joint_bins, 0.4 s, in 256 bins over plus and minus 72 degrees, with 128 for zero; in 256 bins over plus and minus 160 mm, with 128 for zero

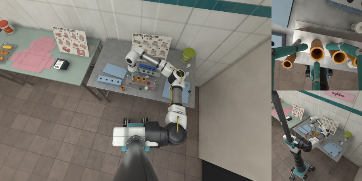R joints 80 18 -80 78 -101 96 0, 549 23 156, -1 -1 -100, -52 -85 1, 48, tips 0 -31 200, 27 15 199, -26 15 199. Torso joints 446. Base. Head 0 69. Camera 38 -5 1095, 36 0 -93, 0 -100 0

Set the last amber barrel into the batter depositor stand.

133 124 131 133 132 133 144 71 128 128 128 128 128 128 128 128 128 128 128 128 128 128 128
